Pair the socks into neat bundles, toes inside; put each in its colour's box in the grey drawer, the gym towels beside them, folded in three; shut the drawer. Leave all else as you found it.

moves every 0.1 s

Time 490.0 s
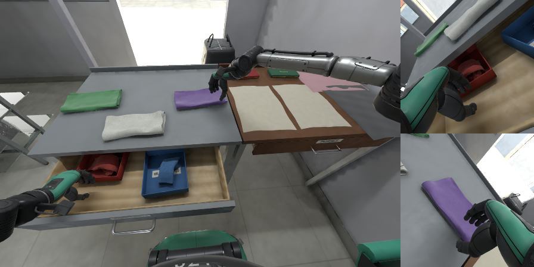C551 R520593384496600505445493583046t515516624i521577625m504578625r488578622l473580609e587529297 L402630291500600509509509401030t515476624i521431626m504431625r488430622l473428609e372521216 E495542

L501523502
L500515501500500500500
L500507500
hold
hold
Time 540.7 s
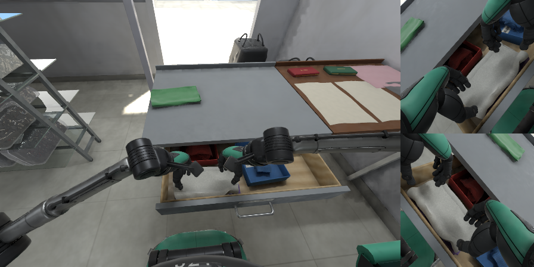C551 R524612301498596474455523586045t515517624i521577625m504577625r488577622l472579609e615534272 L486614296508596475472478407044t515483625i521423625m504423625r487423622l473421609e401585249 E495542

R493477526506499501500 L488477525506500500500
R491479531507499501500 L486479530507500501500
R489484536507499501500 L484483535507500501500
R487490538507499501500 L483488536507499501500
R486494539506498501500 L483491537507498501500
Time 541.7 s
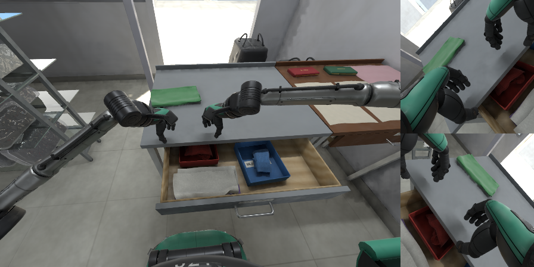C551 R511601341495600496450501586049t515515624i521578625m504579625r488579622l472581609e602529287 L469602334506600498475499403048t515484624i521422625m504421625r487421622l473419609e399577258 E495542

R486497540506498502500e480500515 L486495536506498500500e501493508
R486498540506498501500e479500515 L485496536506498501500
R485498540506499501500e477502515 L485497536506499501500
R485499539506499502500e477504514 L486498537506499500500
R486498540507498502500e478504512 L486497538507498500500
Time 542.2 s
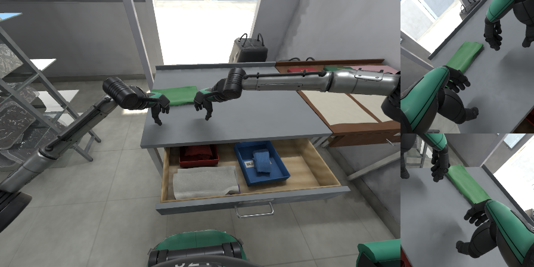C551 R503600363493600506447491584049t515515624i521578625m504579625r488579622l472581609e590530295 L462600354505600508478509403048t515485624i521422625m504421625r487421622l473419609e400574263 E495542

R487499540507498501500e476506512 L486498537507498501500
R487500540507499501500e474507512 L486498537507498501500
R487501540506499501500e472508511 L487500538506499500500
R487503541504499501500e468510510 L487504539504499500500
R488505540 L488507539
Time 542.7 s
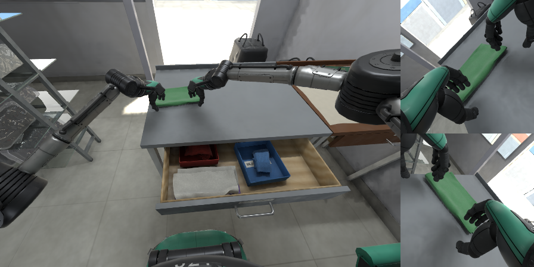C551 R495600385491599514445483582049t515515624i521578625m504579625r488579622l472581609e575533302 L454601375504599516480517404048t515485624i521422625m504421625r487421622l473419609e406572270 E495542

R489509535 L490510534
R492510529 L492510528
R494507521 L494508520
R497505513 L497505513
R499503506 L499503506
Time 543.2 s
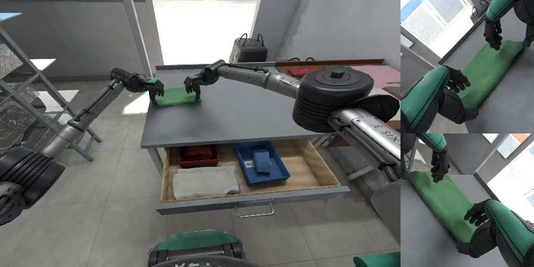C551 R492604397491599514445483582049t515515624i521578625m504579625r488579622l472581609e559542304 L450605387504599517480517404048t515485624i521422625m504421625r487421622l473419609e414569277 E495542

R500501502
hold
hold
R500501500 L500501500
R500502500 L500502500
R499504499 L500504501
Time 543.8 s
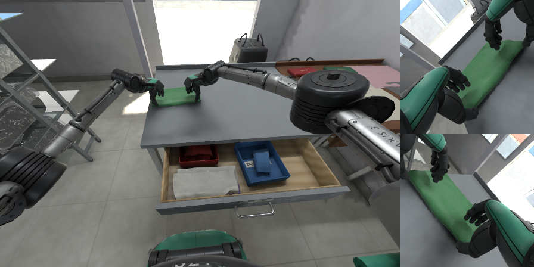C551 R492604397491599514445483582049t515515624i521578625m504579625r488579622l472581609e558542304 L450605387504598517480518404048t515485624i521422625m504421625r487421622l473419609e414569277 E495542

R499506500 L500506501
R499508500 L500508501
R498508500 L500508501
R498507500 L500507501
R499506500 L500506501
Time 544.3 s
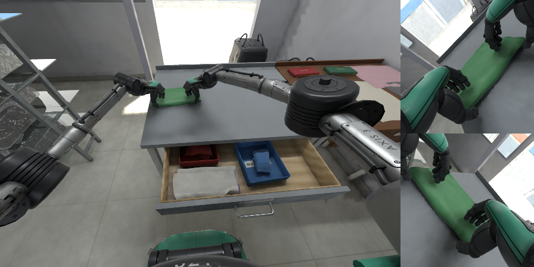C551 R491608397491599514445483582049t515515624i521578625m504579625r488579622l472581609e556545303 L450609388504598517480517404048t515485624i521422625m504421625r487421622l473419609e415570277 E495542

R500504500 L500505501
R500503499 L500503500
L500501500
L500500500
R500499500
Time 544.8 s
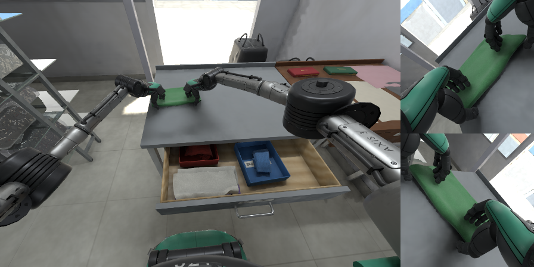C551 R491610397491599514445483582049t515515624i521578625m504579625r488579622l472581609e555546303 L450611389504598517480518404048t515485624i521422625m504421625r487421622l473419609e416571278 E495542

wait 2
R500501500 L500501500
R500502500 L500502500
R499503500 L500503500
R499502500 L500503500
R500503500 L500502500
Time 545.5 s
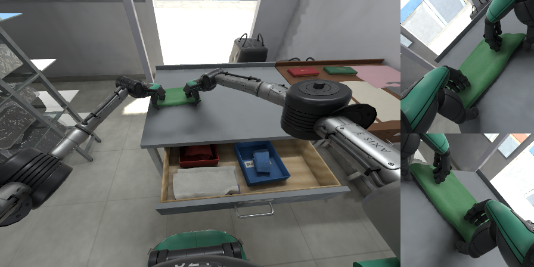C551 R491611397491599514445483582048t515515624i521578625m504578625r488579622l472581609e554547303 L450612389504598517480517404048t515485624i521422625m504421625r487421622l473419609e416571278 E495542

R500503500 L500502500
R500503500 L500503501
R500503501 L500503501
hold
hold
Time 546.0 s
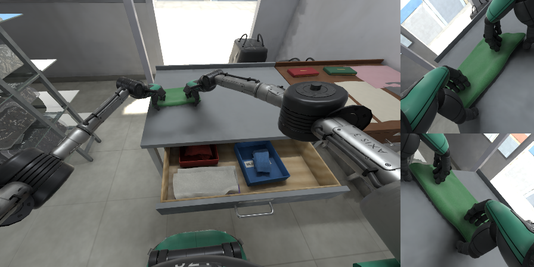C551 R491611398491598515445483582049t515515624i521578625m504578625r488579622l472581609e553547303 L450613389504598517480518404048t515485624i521422625m504422625r487421622l473419609e417571278 E495542

Rt500503500i500497500m500498500r500497500l500498500 Lt500496500i500503500m500502500r500503500l500502500
R499503501t500506500i500495500m500495500r500495500l500495500 L500503501t500494500i500505500m500504500r500505500l500504500
Rr500495500 L501503502m500504500r500505500
R499503502i500495500m500495500r500494500l500495500 Lt500495500i500505500m500504500r500505500l500504500
R499503502t500504500i500495500m500495500r500494500l500495500 L500502502t500496500i500504500m500504500r500505500l500504500
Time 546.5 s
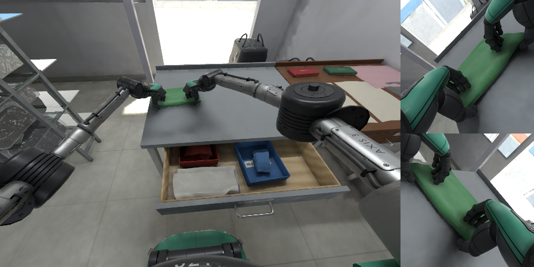C551 R490612399491598515445483582039t515520624i521573625m504573625r488572622l473575609e552548303 L450613390504598517480518404038t515480625i521427625m504426625r487427622l473424609e417571278 E495542

R499503502t500504500r500494500l500495500 L500502502t500496500i500505500m500504500r500505500l500504500
R499502502i500495500m500496500r500494500l500495500 L500502502t500496500i500505500m500504500r500505500l500504500
Rt500504500i500495500m500495500r500494500l500495500 L501502502t500495500i500505500m500504500r500505500l500504500
R499503501500500500500t500504500i500495500r500494500l500495500 L501502502t500495500i500505500m500504501r500505500l500504500
R499503501t500504500i500495500m500495500r500494500l500495500 L500502502t500495500i500505500m500504501r500505500l500505500
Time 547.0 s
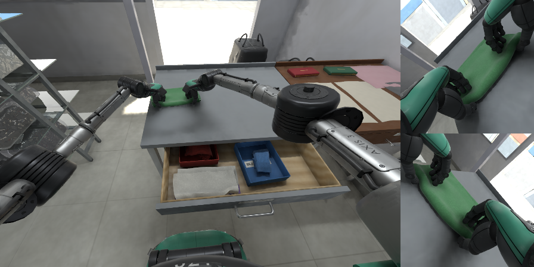C551 R490612399490598515445482582028t515525624i521568626m504567625r488564622l473567609e550548303 L451613391504598518480518404027t515474625i521432626m504432625r487434622l473430609e418570279 E495542

R499502501t500504500i500494500m500495500r500494499l500495500 L500503502t500495500i500506500m500504500r500505500l499505500
R499503501t500504500i500494500r500494499l500495500 L500503502t500495500i500506500m500506500r500506500l499505500
R500503501t500504500i500494500m500495500r500494499l500495500 Lt499495500i500506500r500506500l500505500
R500503501t500505500i500493499m500495500r500495500l500495500 L500503501t499495500i500507500m500505500r500506500l500506500
R499504501t500505500i500492499m500495500r500495500l500495500 L500503502t499494499i500508499m500506499r500506499l500506500
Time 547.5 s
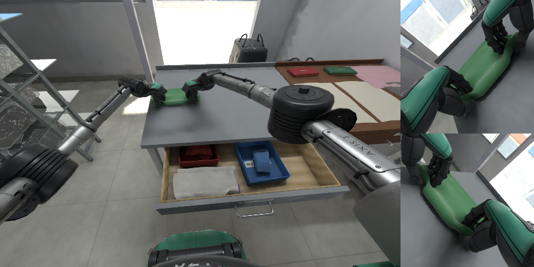C551 R489611400490598515445482582016t516530624i521561626m504561625r488556622l473559609e548549303 L451613392504598518480518404015t515468625i521438627m504437626r487441622l472439609e419570280 E495542

R499504501t500505500i500493499m500495500r500495500l500495500 Lt500494499i500509499m500506499r500507499l500506500
R500504501t499505500i500494500m500495500r500495500l500495500 L500504501t500494500i500509499m500506500r500507499l500506500
R500504501t499506500i499493500m500495500r500494500l500494500 L500504501i500508499m500505500r500506500l500506500
R500504501t499507499i499492499m500494499r500494499l500494500 L500504502t499499499i500502499m501506500r500506500l500506500
R500504501t500504499i500491498m500494499r500495499l500495500 Lm501507499r500506500l500506500
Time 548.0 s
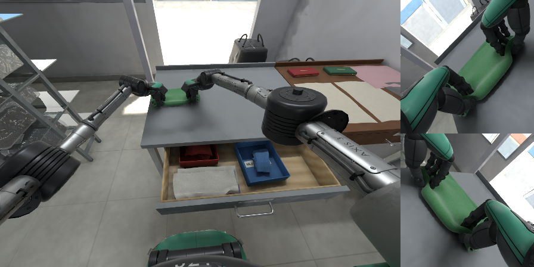C551 R488611401490598515445482582009t515532626i521555627m504556626r487550622l472551610e545550302 L451612393504598518480518404009t516467626i521444626m504443626r487450622l472448610e420569281 E495542

Ri500495499m500494500 Lm500507499
Rm500495500 L499504500t500495499i500503499m500502499r501501499l500501500
L499504499t501484496i499508498m500504498
Rt501517496i499490497m501496498 Lt502474491i499513495m501507496
R502504500t502528490i499485494m501493496 Lt503469487i498517493m501509495
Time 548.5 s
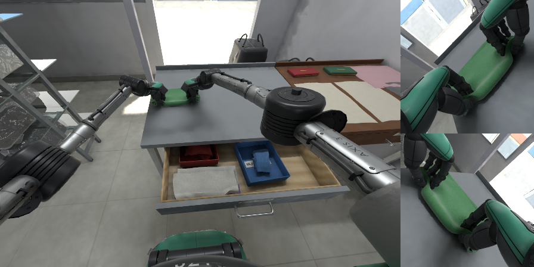C551 R488611401490598515445482582006t516532626i521553626m504553626r487548622l472549609e544550302 L451612393504598518480518404004t516464624i521446626m504444626r488451621l472450610e420569281 E495542

Rt503536486i498481492m501491495 Lt502470487m501510495
R501504499
hold
R501504500t503533486i497481492 Li501517493r500501500
R501503500m500490495 L498503500
R501499500 L498499501
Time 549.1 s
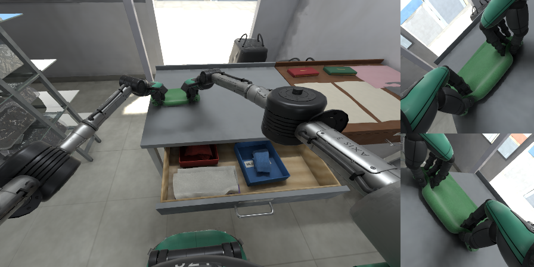C551 R488611401490598515445482582004t516534625i522552626m504553626r487548622l472549609e545549302 L452612393504598518480518404003t515463624i519445626m504445626r488451622l472450610e420569281 E495542

R502493501 L498493501
R502484501i498481491 L498484501
R501476501 L499475500l500501500
R501469500 L500468499
R500466498 L500466498500501500500
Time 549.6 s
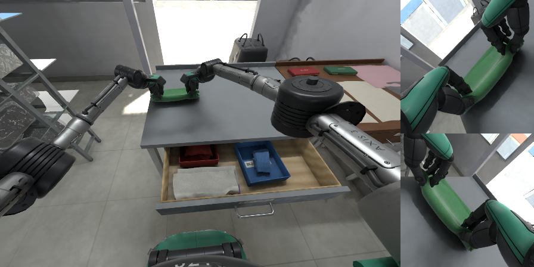C551 R489601401490598515445483582004t515534625i520553626m503553626r487548622l472549609e550544303 L451603393504598517480518404003t515463624i519445626m504445626r488452622l472450610e419566281 E495542

R501464497 L500464498499501500500
R502464495499501500500 L501465497
R504466492498501500500e517476501 L503466493498501500500
R506468488497501500500 L505468489497502500500
R509471482496502499500t504533486 L508471484497502500500
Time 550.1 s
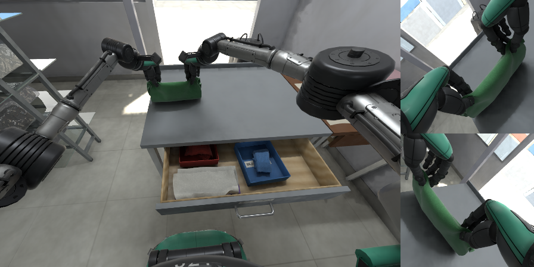C551 R490583397491599513446484583004t515535625i520553626m503553626r487548622l472549609e559532304 L453584390504599515478515404003t515463624i519445626m504445625r488452622l472451610e416561283 E495542

R512476478496502499500 L510476480497502499500
R514484473497502499500 L513484476497502499500
R516490471497501500500 L515490473496502500500
R518494470496501500500 L516494472496501500500e491502494
R518495469496501499500 L517496472497501500500
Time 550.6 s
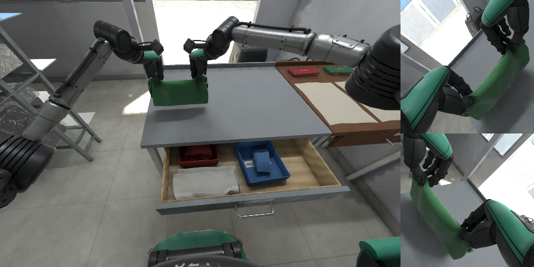C551 R497575383492599508449489585003t515535625i520553626m503553626r487548622l472549609e576524301 L460576377505599510475511404002t515463624i519445626m504445625r488452622l472451610e412561281 E495542

R518497469497502499500e529489488 L517498471497502500500
R518497469497501500500e528490487 L517498471497502499500
R518498469497501500500 L517498471497501499500
R518498469497501499500 L516498471497501500500
R518499469497501499500 L516499470497502500500
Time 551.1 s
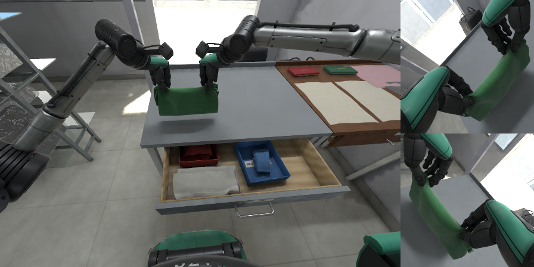C551 R507573367492600504451493587003t515535625i520553626m503553626r487548622l472549609e591520293 L469575361506600505473507404002t515463624i519445626m504445625r488452622l472451610e409564278 E495542

R517499468497501499500 L516500470497502500500
R516500468497501499500 L515500470497501500500
R516500468e521498483 L514501469
R516501468497500500500e520497482 L514501468498501500500
R516501468e520499481 L514501468497501500500
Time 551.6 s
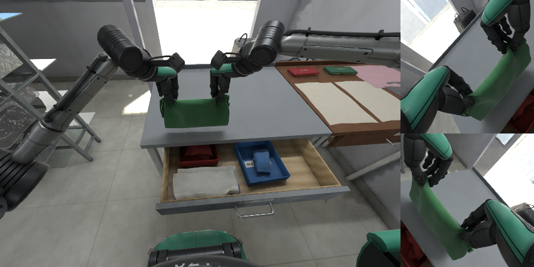C551 R515573350493600500452496588003t515535625i520553626m503553626r487548622l472549609e603520284 L477575345507600502471504404002t515463624i519445626m504445625r488452621l472451610e408567275 E495542

R515502468498501499500e520504481 L514502468
R514502468498501499500e519505481 L513503469497501500500
R513502471497500499500 L511503472
R511503476 L509503476
R508502483 L506502483499500500500
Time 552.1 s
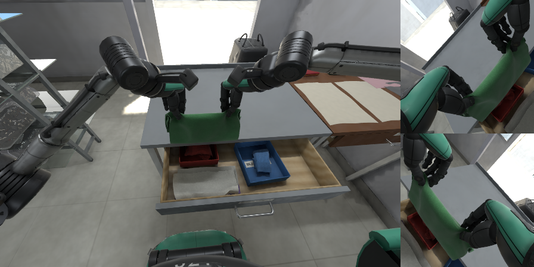C551 R522574334493600498453499588003t515535625i520553626m503553626r487548622l472549609e613522275 L484576330507600499470501405002t515463624i519445626m504446625r488452621l472451610e408570273 E495542

R505502489 L504502488
R503501495
L500501498499500500500
R501500500499500500500
hold
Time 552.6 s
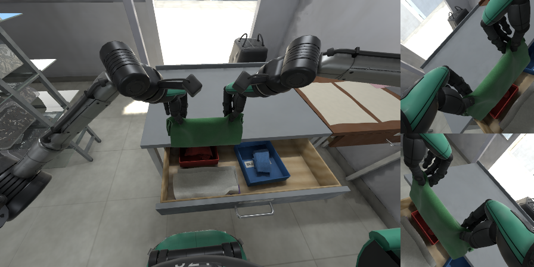C551 R523575331493600497453500588003t515535625i520553626m503553626r487548622l472549609e614523272 L485576326507600498470500405002t515463624i519445626m504446625r488452621l472451610e408571272 E495542

hold
hold
hold
hold
hold
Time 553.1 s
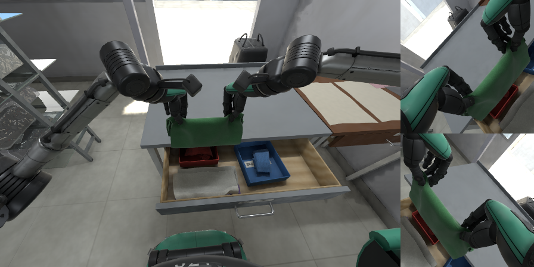C551 R523575330493600497453500588003t515535625i520553626m503553626r487548622l472549609e614523272 L485576326507600498470500405002t515463624i519445626m504446625r488452621l472451610e408571272 E495542

hold
hold
hold
hold
hold
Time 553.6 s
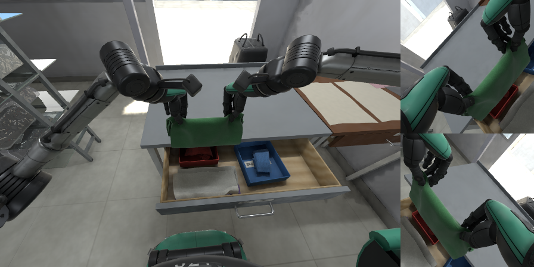C551 R523575330493600497453500588003t515535625i520553626m503553626r487548622l472549609e614523272 L485576326507600498470500405002t515463624i519445626m504446625r488452621l472451610e408571272 E495542

hold
hold
hold
hold
hold
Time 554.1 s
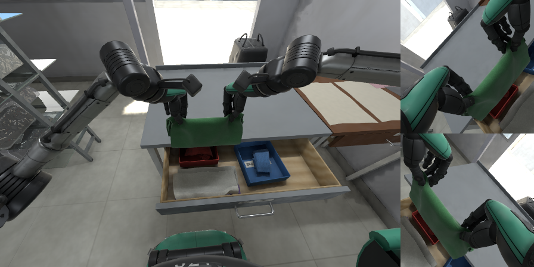C551 R523575330493600497453500588003t515535625i520553626m503553626r487548622l472549609e614523272 L485576326507600498470500405002t515463624i519445626m504446625r488452621l472451610e408571272 E495542

hold
hold
hold
hold
hold
